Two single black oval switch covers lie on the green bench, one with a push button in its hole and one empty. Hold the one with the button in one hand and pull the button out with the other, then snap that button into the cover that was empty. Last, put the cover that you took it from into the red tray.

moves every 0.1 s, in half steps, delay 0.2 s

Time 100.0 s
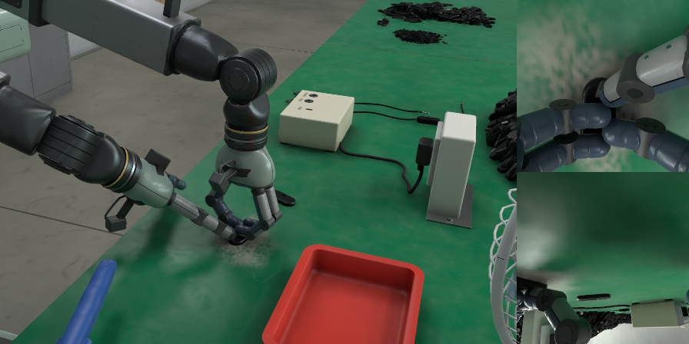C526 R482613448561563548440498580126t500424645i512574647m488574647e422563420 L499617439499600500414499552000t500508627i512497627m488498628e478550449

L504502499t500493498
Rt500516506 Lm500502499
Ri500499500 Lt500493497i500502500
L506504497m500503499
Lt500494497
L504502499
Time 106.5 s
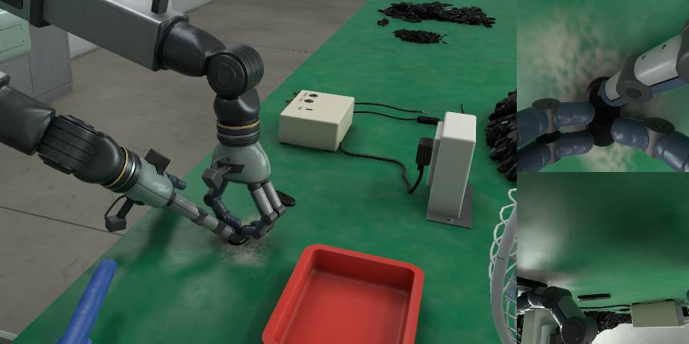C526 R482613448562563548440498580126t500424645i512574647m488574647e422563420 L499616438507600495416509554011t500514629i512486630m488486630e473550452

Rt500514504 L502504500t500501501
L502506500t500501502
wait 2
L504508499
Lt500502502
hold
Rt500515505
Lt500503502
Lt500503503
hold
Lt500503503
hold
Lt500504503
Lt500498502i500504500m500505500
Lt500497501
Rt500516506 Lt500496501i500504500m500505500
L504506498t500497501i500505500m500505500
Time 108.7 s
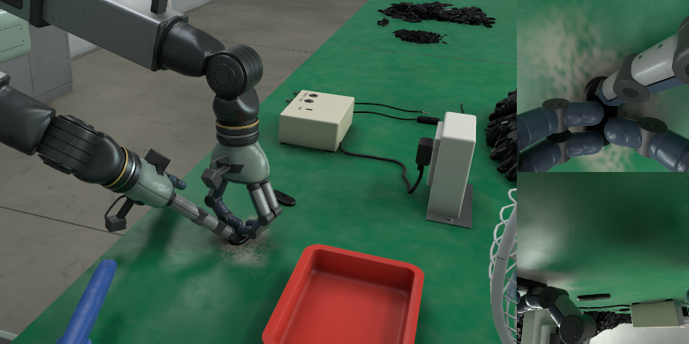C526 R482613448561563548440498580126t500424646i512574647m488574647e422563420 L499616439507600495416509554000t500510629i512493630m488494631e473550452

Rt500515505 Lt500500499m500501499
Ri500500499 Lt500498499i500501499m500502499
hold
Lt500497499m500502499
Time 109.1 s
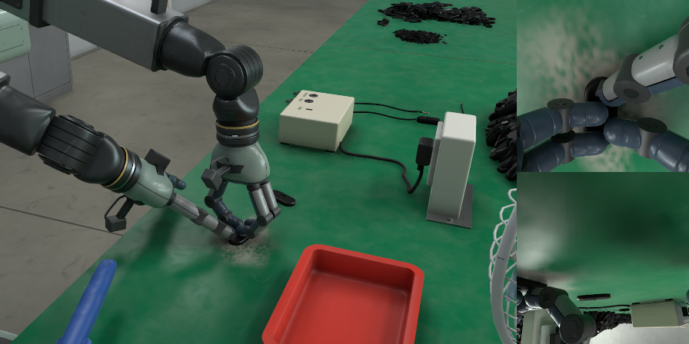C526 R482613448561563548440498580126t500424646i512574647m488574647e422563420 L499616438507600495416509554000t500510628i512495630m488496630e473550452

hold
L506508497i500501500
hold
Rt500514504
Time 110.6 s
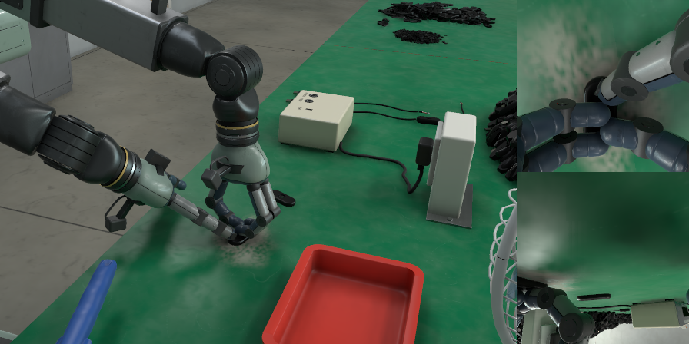C526 R482613448562563548440498580126t500424645i512574646m488574647e422563420 L499616439507600495416509554000t500507628i512496629m488497629e473550452

Lt500506502i500495501m500495501
Lt500504502
hold
Lt500503502
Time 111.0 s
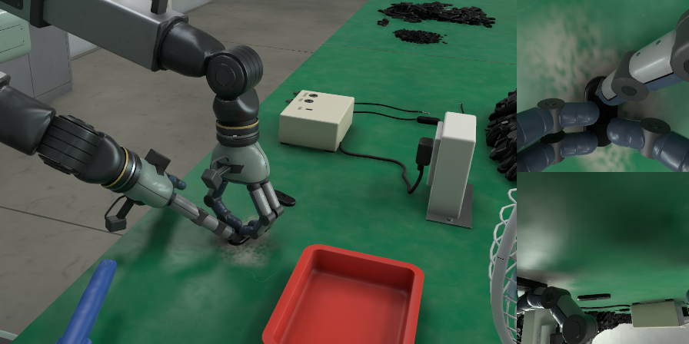C526 R482613448561563548440498580126t500424645i512574647m488574647e422563420 L499616439507600495416509554006t500512628i512489630m488489630e473550452

Ri500499500
Lt500503503
hold
Rt500516506
L503490496502500504500t500514504i500491500m500491500
L500468488507500511500t500515504
L502456484510500515500t500513501m500492500
L500464486508500513500t500501498
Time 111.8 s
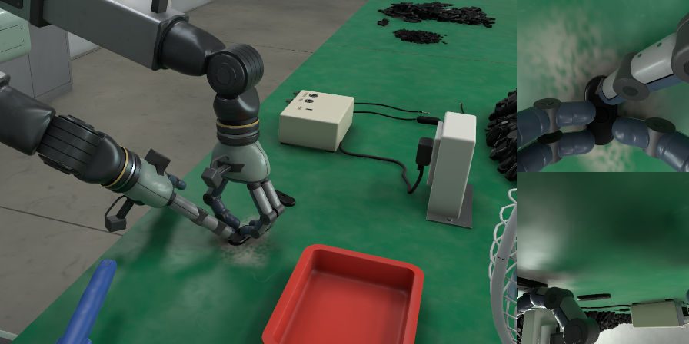C526 R482613448562563548440498580126t500424646i512574647m488574647e422563420 L499615438506600496416507554022t500523632i512483630m488483631e474548451

R501528504t500515505 Lt500496497
hold
L504500499
hold
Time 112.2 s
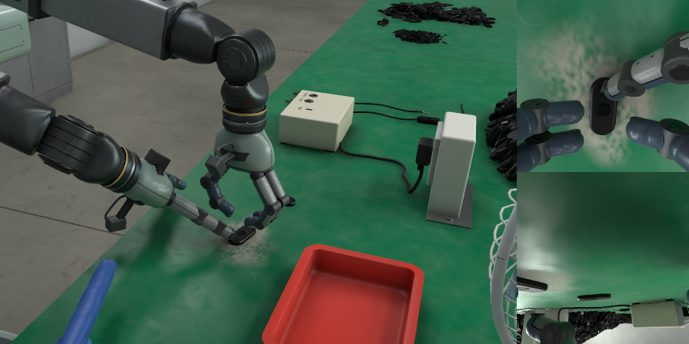C526 R482613448561563548440498580126t500424646i512574647m488574647e422563420 L498610437500600500416500554026t500523630i512479630m488479631e477544448

hold
Rt500514504i500501500
L504504499t500495500i500505500m500505500
L505522505502500502500
Ri500499500 L507542511i500505500m500505500
Ri500499500 L507542511t500497500i500504500m500504500
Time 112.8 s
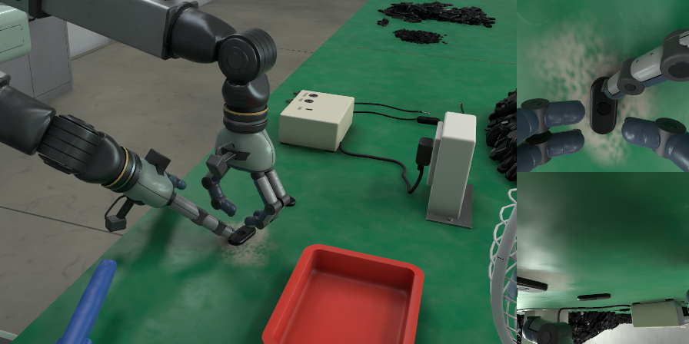C526 R482613448561563548440498580126t500424645i512575647m488574647e422563420 L499610437500600500416500554022t500520629i512481631m488481631e477544448

L507528507t500497500
L504512501t500502500i500501500m500501500
Lt500499499i500503499m500503499
Lt500499500i500501500m500501500
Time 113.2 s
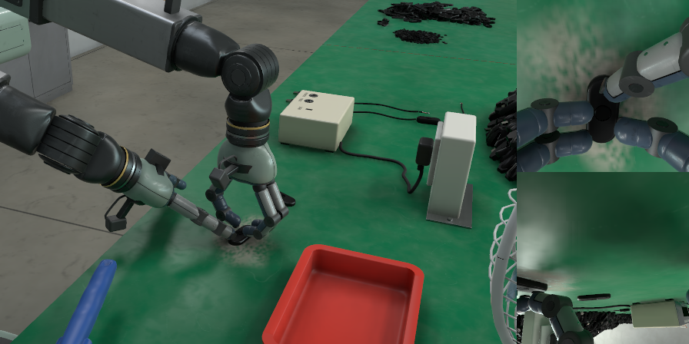C526 R482613448561563548440498580126t500424645i512574647m488574647e422563420 L499615438500600501416499554013t500516629i512486631m488486631e478549448

Lt500497499i500502499m500502499
Rt500515505 Lt500495498i500504498m500504498
Lt500499500i500499500m500499500
hold
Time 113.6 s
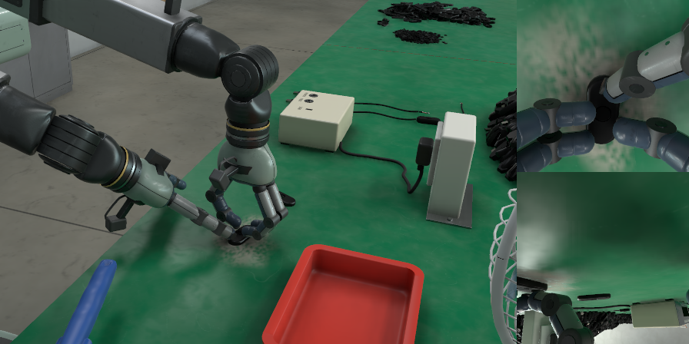C526 R482613448561563548440498580126t500424645i512574647m488574647e422563420 L499616438500600501416499554011t500515629i512487630m488487630e478549449

hold
Lt500501501i500499501
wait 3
L504502498
L504504498
L504506498
L504510499
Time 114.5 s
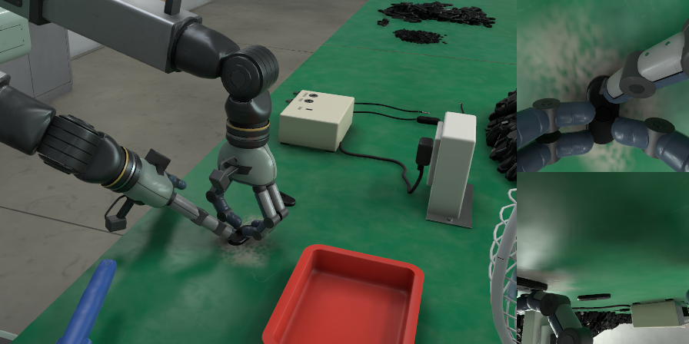C526 R482613448561563548440498580126t500424645i512574647m488574647e422563420 L499616438500600501416499554011t500515629i512486631m488486630e478549448

Rt500516506 L502510500
L502510500
L502502500
hold
Rt500515505 Li500499501m500500501
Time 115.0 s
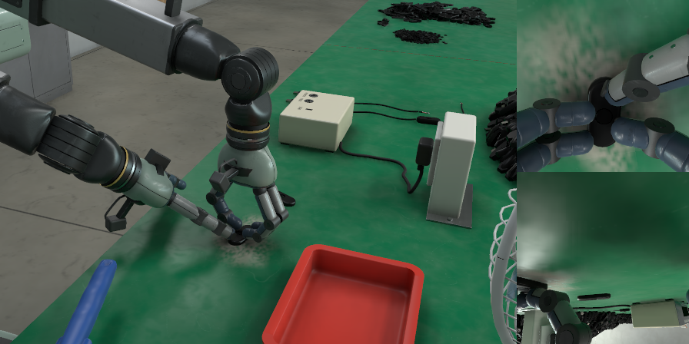C526 R482613448561563548440498580126t500424646i512574647m488574647e422563420 L499616438500600501416499554011t500514629i512487630m488486630e478550448

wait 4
Rt500514504 L504504499
L504506499
Li500499501
hold
hold
L504508499
Lm500499501
hold
hold
Rt500515505 Lt500495501i500504501m500504501
hold
Lt500496500i500505500m500505500
L502508500t500501500i500505500m500505500
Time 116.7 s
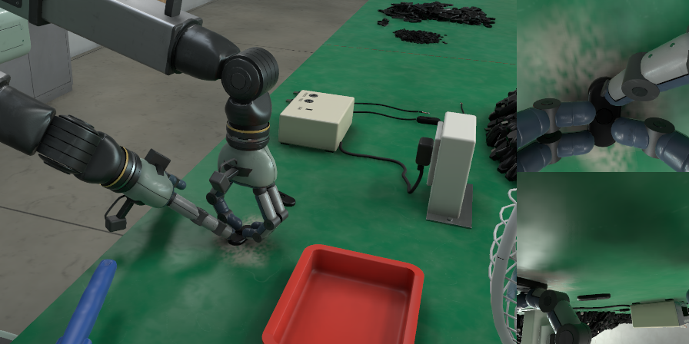C526 R482613448561563548440498580126t500424645i512574647m488574647e422563420 L500616438500600501416499554007t500513629i512488630m488488630e478550448

Li500501500m500505500
Lt500500499m500500499
Lt500497498i500501499m500499499
Lt500496498i500503499m500499499
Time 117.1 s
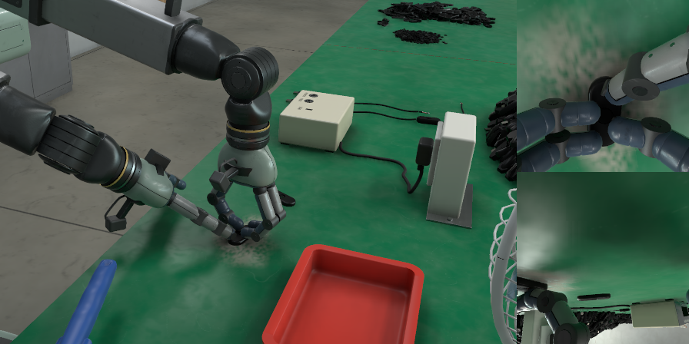C526 R482613448561563548440498580126t500424645i512574647m488574647e422563420 L500616438500600501416500554004t500513629i512490631m488493630e478550448

Li500503499m500501499
hold
Lt500497499
Rt500516506 L504508498i500501500m500501500
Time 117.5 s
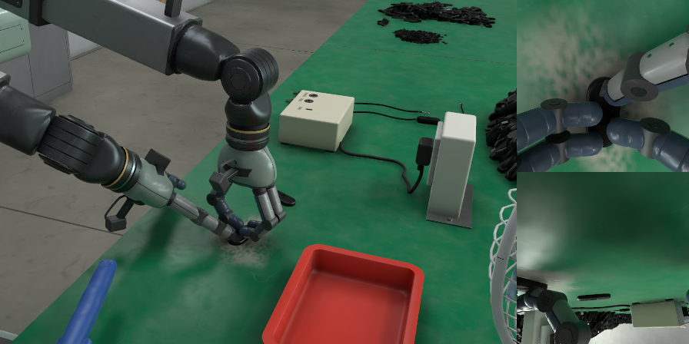C526 R482613448561563548440498580126t500424645i512574647m488574647e422563420 L499616438500600501416499554001t500511628i512492629m488493629e478550448

hold
hold
L504502499
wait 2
Rt500515505 Lt500498499m500501500
L504502499
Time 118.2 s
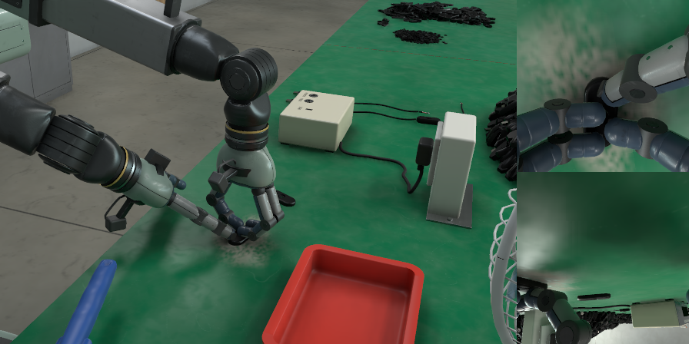C526 R482613448561563548440498580126t500424646i512574647m488574647e422563420 L499617438499600501416499554000t500510628i512493629m488494629e478550449

Lt500497499i500501500
hold
Rt500514504
hold
Lt500499500i500500501m500500501
Lt500501500i500497501m500496501
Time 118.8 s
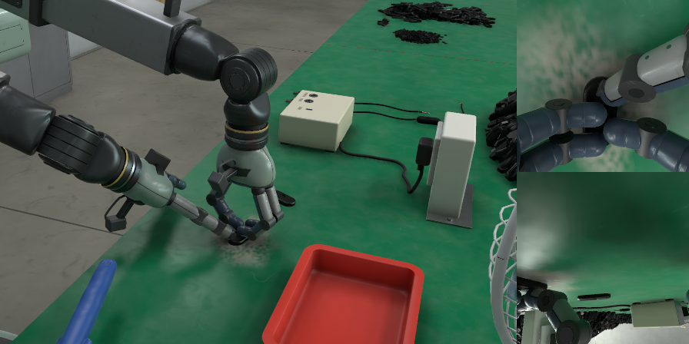C526 R482613448561563548440498580126t500424645i512574647m488574647e422563420 L499617439500600501416499554000t500509628i512494629m488495629e478550449

Lt500503501i500494502m500494502
Lt500504502m500493502
Li500494502m500494502
Lm500495501
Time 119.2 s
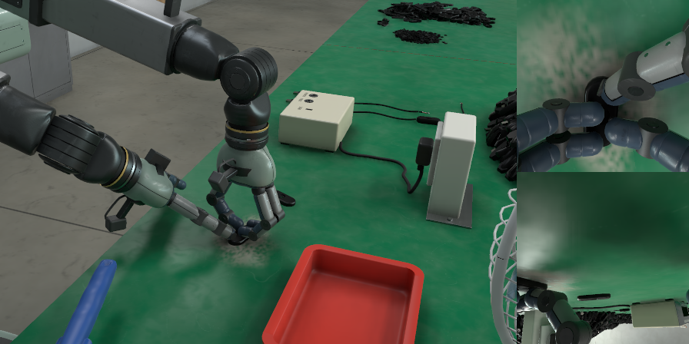C526 R482613448561563548440498580126t500424645i512574647m488574647e422563420 L499616439500600501416499554002t500511628i512492629m488492629e478550449

Lt500502501i500496501m500496501
Rt500515505 Lt500502501i500497501m500496501
Lt500502501
Lt500502501m500498501
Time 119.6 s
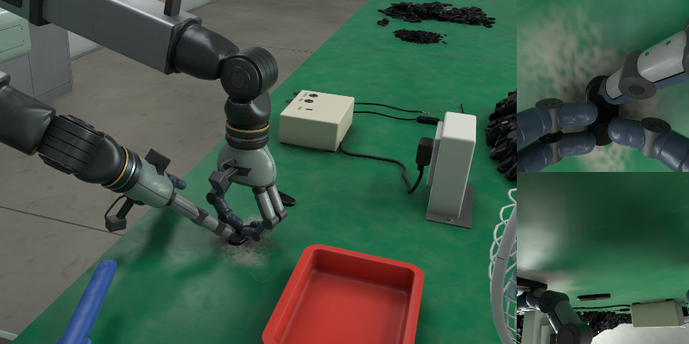C526 R482613448561563548440498580126t500424645i512574647m488574647e422563420 L499616439500600501416499554008t500513629i512487630m488487630e478550449

Li500499501m500499501
hold
L502494498t500511501i500489501m500490501
L501474490t500513501i500488501m500489501
L500456486t500512500i500490500m500490500
L498462486t500503499i500498499m500498499
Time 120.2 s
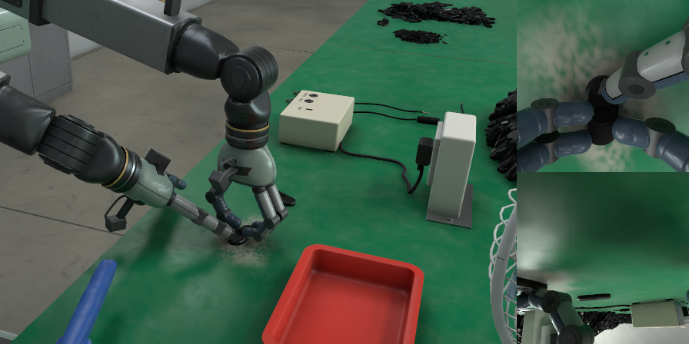C526 R482613448561563548440498580126t500424645i512574647m488574647e422563420 L499616438500600501416499554018t500518630i512483631m488483631e478550449

Lt500498499i500502499m500502499
L502494498
Li500502500
Rt500516506 Lt500499500
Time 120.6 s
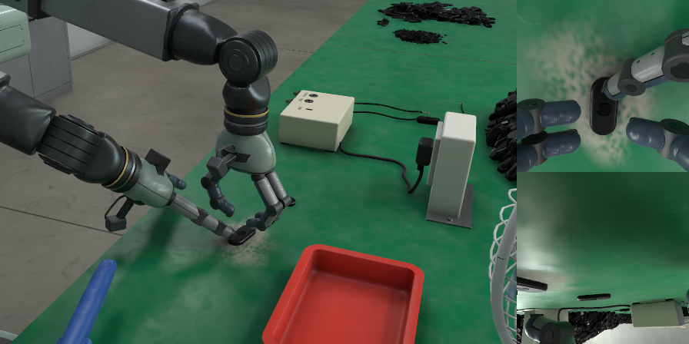C526 R482613448561563548440498580126t500424645i512574647m488574647e422563420 L499610437500600501416499554029t500524629i512478630m488478631e477545447

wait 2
L505524505496502497500t500496500i500505500m500505500
Rt500515505 L505540509493502493500
L505540509493502493500t500496500i500505500m500505500
L505524505t500497500i500504500m500504500
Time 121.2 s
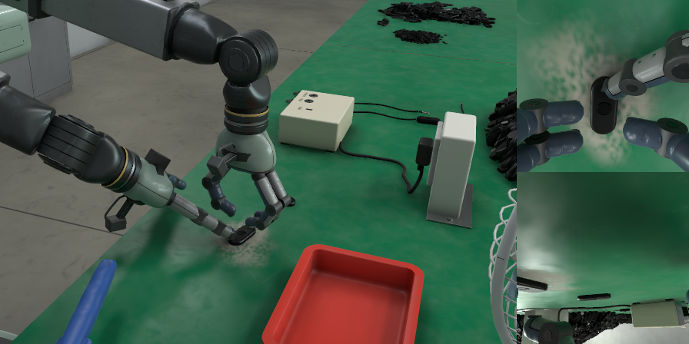C526 R482613448561563548440498580126t500424646i512574647m488574647e422563420 L499610437500600500416500554025t500522629i512480631m488480630e477545448

Lt500497500i500503500m500503500
Lt500497500
Rt500514504 Lt500500499
Lt500497498i500504499m500504499
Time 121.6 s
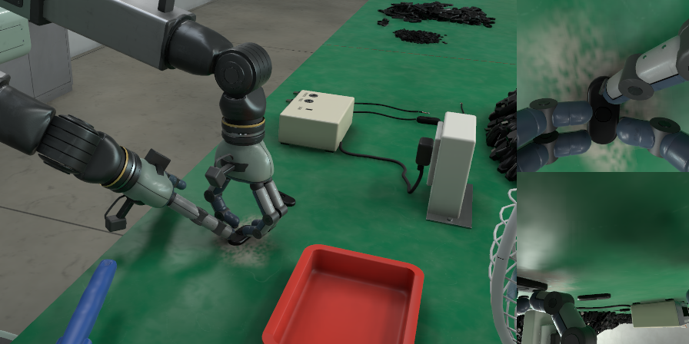C526 R482613448561563548440498580126t500424646i512574647m488574647e422563420 L499615438503600497417504555015t500518630i512485631m488485630e476549450

Lt500499500i500501500m500501500
Lt500496499i500503499m500503499
Lt500500501i500498500m500499500
Lt500500501
Li500498501m500498501
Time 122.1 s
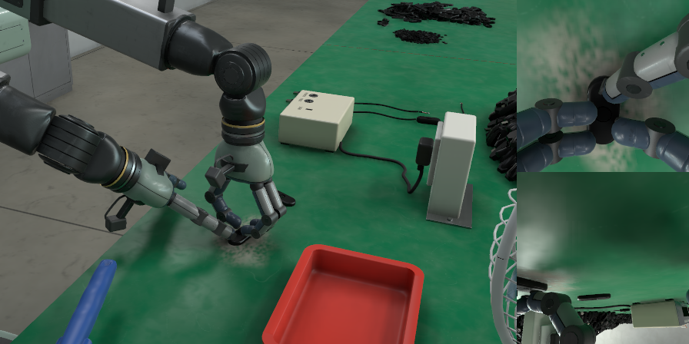C526 R482613448561563548440498580126t500424645i512574647m488574647e422563420 L499615438503600497417504555009t500514629i512488630m488488630e476549450

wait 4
L502504498
Rt500515505 L502508498
L502510498
L504512499
L504510499
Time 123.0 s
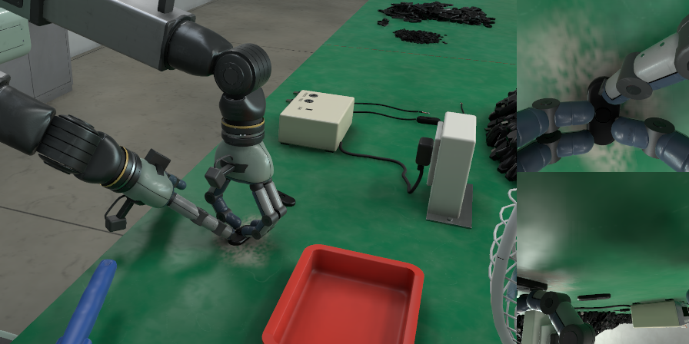C526 R482613448561563548440498580126t500424645i512574647m488574647e422563420 L499616438503600497417504555011t500515630i512486631m488487631e476549450

L504502499
hold
Lt500501501
hold
Lt500501501
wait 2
L504504499t500501501
L502508500
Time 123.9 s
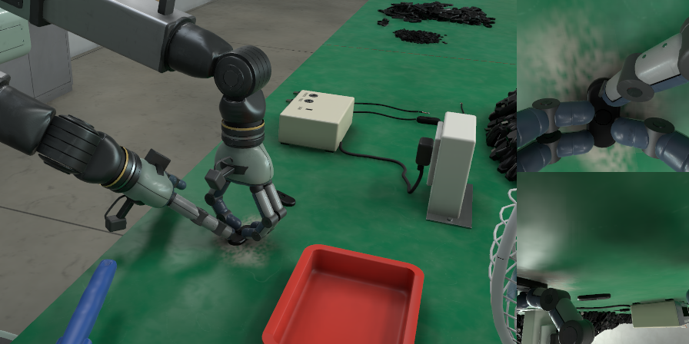C526 R482613448561563548440498580126t500424645i512574647m488574647e422563420 L499616438503600497417504555011t500515629i512486631m488487631e476550450

L502510500
Rt500516506
L504510499t500502502
hold
L504512499
hold
Rt500515505 Lt500502503
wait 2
Lt500497502i500505501m500504501
Lt500496501i500505500
Rt500515504 Lm500505500
